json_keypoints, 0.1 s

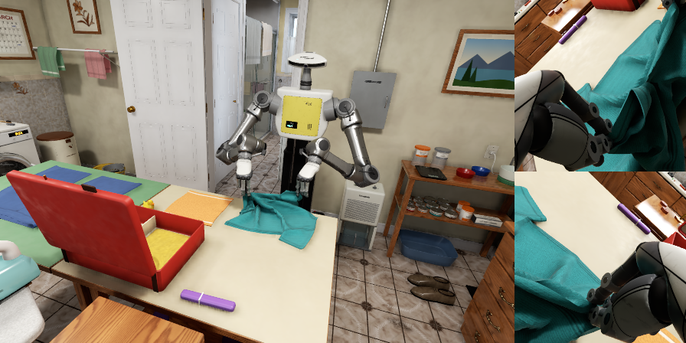R 631 -136 921, 2 1 -100, 97 24 2, 0, tips 19 53 131, 31 62 138, 6 58 138, -11 46 60. L 548 105 923, 1 0 -100, -96 26 -1, 0, tips 19 -54 131, 29 -60 137, 5 -42 130, -11 -51 131. Base. Camera 1653 225 1497, -88 -27 -40, -31 95 4
{"right": {"points": [629.5, -137.4, 1040.9, 621.7, -138.6, 920.8, 641.1, -133.7, 921.1], "thumb": [19.2, 53.2, 131.5], "index": [30.7, 62.0, 137.8], "middle": [5.9, 58.4, 137.8], "ring": [-10.8, 46.2, 60.4]}, "left": {"points": [546.9, 105.6, 1042.6, 538.3, 107.7, 922.6, 557.5, 102.4, 922.7], "thumb": [19.3, -53.7, 131.3], "index": [29.0, -60.1, 137.4], "middle": [5.2, -41.8, 130.1], "ring": [-11.5, -51.3, 131.4]}, "base": [0.0, 0.0, 0.000]}

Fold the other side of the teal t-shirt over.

{"right": {"points": [641.8, -140.3, 1048.4, 632.5, -142.4, 928.3, 651.9, -137.5, 928.4], "thumb": [21.7, 78.0, 117.9], "index": [19.4, 34.7, 126.3], "middle": [5.2, 36.6, 124.5], "ring": [-10.8, 45.8, 60.3]}, "left": {"points": [553.5, 104.2, 1047.0, 544.1, 106.8, 927.0, 563.6, 101.3, 927.0], "thumb": [21.3, -77.6, 117.4], "index": [19.4, -32.0, 124.9], "middle": [5.7, -41.3, 129.2], "ring": [-11.4, -52.2, 131.5]}, "base": [-0.1, 0.0, 0.000]}
